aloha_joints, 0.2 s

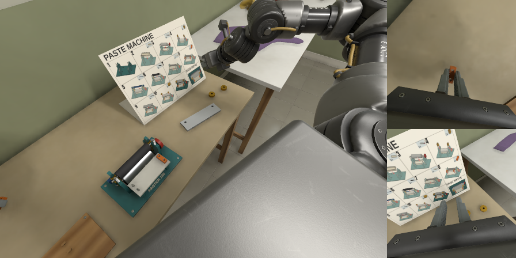R joints 107 73 -108 124 -54 -35 -44, 558 -441 998, 74 -6 -67, -9 -100 0, 24. L joints 100 48 -121 99 -56 1 -77, 548 358 850, 14 -10 -98, -60 -80 0, 13. Torso joints 706. Base. Camera 109 -43 1392, 47 -35 -81, -59 -80 0
[1.753, 0.839, -2.119, 1.724, -0.974, 0.017, -1.345, 0.12, 1.860, 1.280, -1.887, 2.166, -0.949, -0.612, -0.775, 0.22, 0.706, 0.000, 0.000, 0.000]

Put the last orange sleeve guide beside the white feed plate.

[1.818, 0.823, -2.071, 1.865, -1.065, -0.006, -1.128, 0.00, 1.860, 1.280, -1.887, 2.165, -0.948, -0.611, -0.776, 0.22, 0.706, 0.000, 0.000, 0.000]
